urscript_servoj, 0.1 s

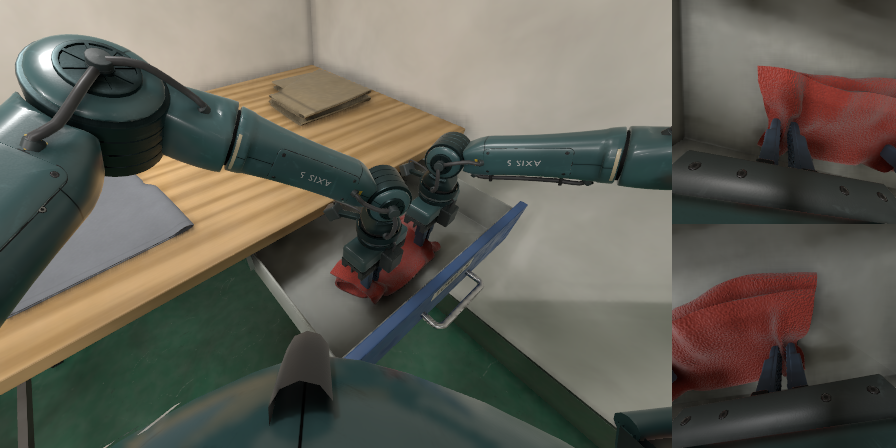R joints 93 43 -112 92 -88 70 11, 489 -230 724, -1 -1 -100, 62 -79 0, 8. L joints 102 -9 -121 83 -71 60 122, 393 -97 731, -1 1 -100, 62 -79 -1, 11. Torso joints 253. Base. Head -5 46. Camera 109 -7 1182, 69 -6 -72, -9 -100 0
servoj([1.6311, 0.7491, -1.9628, 1.6129, -1.5406, 1.2298, 0.1850]) # right
rq_move(236) # right
servoj([1.7879, -0.1636, -2.1075, 1.4486, -1.2364, 1.0544, 2.1275]) # left
rq_move(229) # left
set_torso([0.253])
set_base([0.000, 0.000, 0.0000])
set_head([-0.0874, 0.8043])

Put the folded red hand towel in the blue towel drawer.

servoj([1.6374, 0.7474, -1.9587, 1.6120, -1.5358, 1.2378, 0.1835]) # right
rq_move(246) # right
servoj([1.8040, -0.1544, -2.0945, 1.4549, -1.2263, 1.0674, 2.1214]) # left
rq_move(241) # left
set_base([0.000, 0.000, 0.0001])
set_head([-0.0882, 0.8054])
